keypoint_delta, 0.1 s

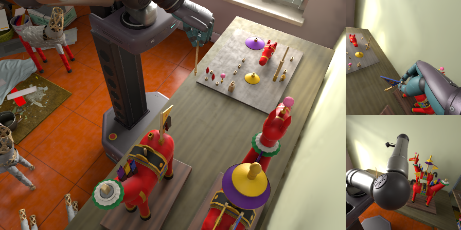R 71 516 615, 7 100 -2, 99 -7 -10, 0, tips 15 37 125, 16 54 126, 7 44 67, -10 41 60, -22 41 55. Base. Camera 1672, 0 81 58, 100 0 0

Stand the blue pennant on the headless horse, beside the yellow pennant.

R453493439497500503497501498t501507498i501494498m500500500r500500500l500500500 B500500500
